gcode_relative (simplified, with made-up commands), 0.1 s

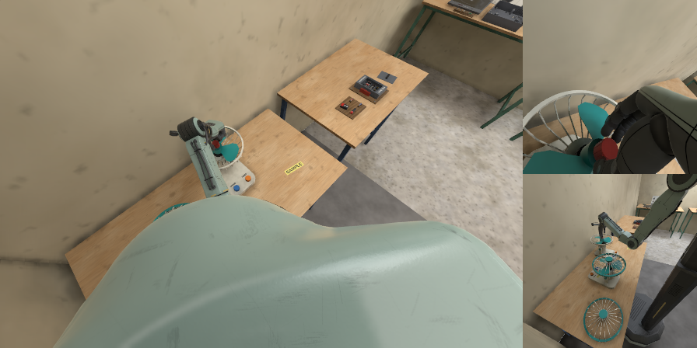R 676 -51 235, -1 0 -100, 78 -62 0, 35, tips 19 29 149, 31 83 150, 9 84 150, -14 48 77. Base. Camera 88 -26 975, 42 -19 -89, -40 -92 0

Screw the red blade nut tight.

G91 G1 X-0.3 Y-0.1 Z-0.2 A0.0 B-0.4 C7.7 S34.2
